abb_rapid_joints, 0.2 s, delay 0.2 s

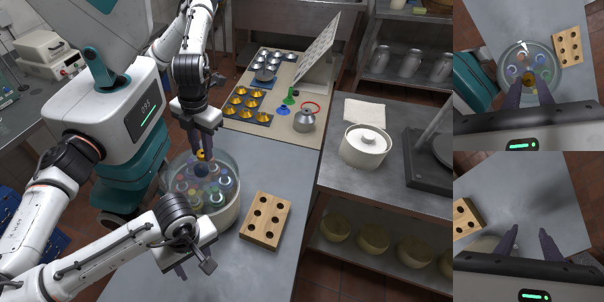R joints 112 72 -102 117 100 -95 88, 384 -337 1003, 0 0 -100, -69 -72 0, 55. L joints 135 -1 -103 87 137 -83 148, 336 -75 1127, -1 1 -100, 93 -37 -1, 33. Torso joints 368. Base. Camera 537 -521 1654, -19 65 -73, 97 23 -4
T_ROB_R: MoveAbsJ [112.4,72.3,-102.1,116.7,100.0,-95.2,88.2], vmax, fine, tool0;
T_ROB_R: g_MoveTo 54.6;
T_ROB_L: MoveAbsJ [135.5,-1.2,-102.6,86.9,136.9,-83.1,147.9], vmax, fine, tool0;
T_ROB_L: g_MoveTo 33.0;
Set_torso [367.6];
Set_base [0.0,0.0,0.0];

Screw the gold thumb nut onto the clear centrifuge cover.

T_ROB_R: MoveAbsJ [112.4,72.4,-102.1,116.7,100.1,-95.2,88.1], vmax, fine, tool0;
T_ROB_L: MoveAbsJ [135.1,-3.4,-102.8,86.5,137.1,-81.3,150.8], vmax, fine, tool0;
T_ROB_L: g_MoveTo 19.5;
Set_base [0.0,0.1,0.0];
